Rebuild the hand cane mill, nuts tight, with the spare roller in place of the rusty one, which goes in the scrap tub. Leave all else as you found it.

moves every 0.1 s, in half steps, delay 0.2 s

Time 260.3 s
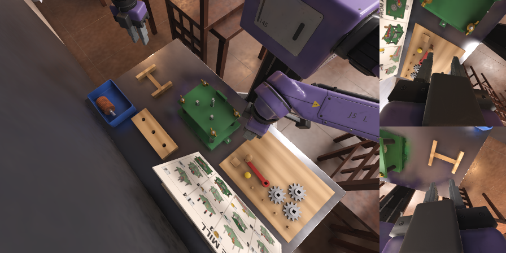C569 R448623375500600499406501535028e472579455 L541639291500600501549500587042e621578265

L574502387499476499500
L576502389499476499500
L574502387499476499500
L573502389499474499500
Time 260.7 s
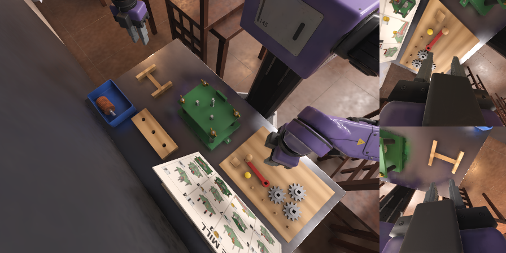C569 R448623375500600499406501535028e472579455 L554638272499600501537500593042e638587267

L572504393499472499500
L564508403500466497500
L560516410499464496500
L557534413497466497500
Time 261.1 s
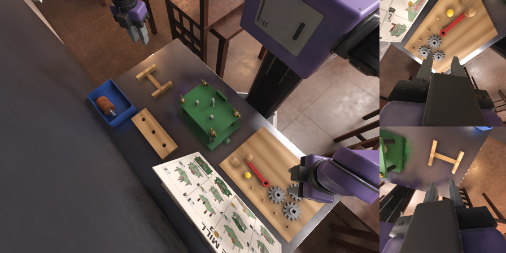C569 R448623375500600499406501535028e472579455 L566639254499600501521499598042e647596270

L556560414499472499500
L547588428499478499500
L536608448499480499500
L521618470499482499500
